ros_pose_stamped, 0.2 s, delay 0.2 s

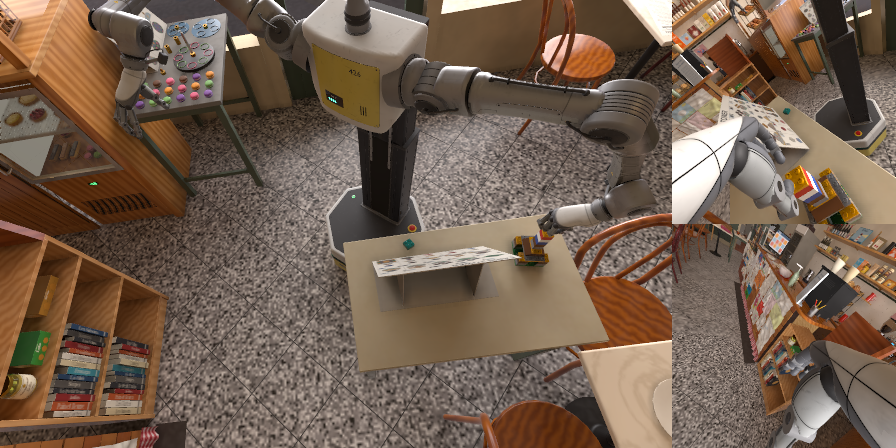R 503 -437 556, 0 0 -100, 100 0 0, 104, tips 9 -10 133, 25 112 135, 6 113 135, -11 113 131. L 19 684 214, 0 0 -100, -53 85 0, 14, tips 16 -30 122, 18 -72 124, 7 -47 80, -11 -44 71. Base. Camera 750 503 1268, -32 -34 -88, -57 81 -11
right_pose: {position: {x: 0.5026, y: -0.4368, z: 0.5558}, orientation: {x: 0.707, y: 0.708, z: 0.001, w: 0.000}}
right_gripper: {position: 0.1037}
right_thumb: {thumb_x: 0.0088, thumb_y: -0.0100, thumb_z: 0.1331}
right_index: {index_x: 0.0249, index_y: 0.1123, index_z: 0.1349}
right_middle: {middle_x: 0.0065, middle_y: 0.1127, middle_z: 0.1353}
right_ring: {ring_x: -0.0114, ring_y: 0.1131, ring_z: 0.1313}
left_pose: {position: {x: 0.0186, y: 0.6843, z: 0.2141}, orientation: {x: -0.276, y: 0.961, z: -0.001, w: 0.000}}
left_gripper: {position: 0.0138}
left_thumb: {thumb_x: 0.0162, thumb_y: -0.0297, thumb_z: 0.1223}
left_index: {index_x: 0.0176, index_y: -0.0720, index_z: 0.1237}
left_middle: {middle_x: 0.0070, middle_y: -0.0474, middle_z: 0.0799}
left_ring: {ring_x: -0.0106, ring_y: -0.0436, ring_z: 0.0709}
base: {forward: 0.0000, left: 0.0000, turn_left: 0.000}

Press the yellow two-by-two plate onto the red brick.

right_pose: {position: {x: 0.5027, y: -0.4376, z: 0.5554}, orientation: {x: 0.706, y: 0.708, z: 0.001, w: 0.000}}
right_middle: {middle_x: 0.0065, middle_y: 0.1127, middle_z: 0.1354}
left_pose: {position: {x: 0.0684, y: 0.6454, z: 0.2542}, orientation: {x: -0.277, y: 0.961, z: -0.002, w: 0.000}}
left_gripper: {position: 0.0307}
left_thumb: {thumb_x: 0.0140, thumb_y: -0.0183, thumb_z: 0.1232}
left_index: {index_x: 0.0165, index_y: -0.0832, index_z: 0.1248}
left_middle: {middle_x: 0.0069, middle_y: -0.0476, middle_z: 0.0801}
left_ring: {ring_x: -0.0105, ring_y: -0.0434, ring_z: 0.0703}
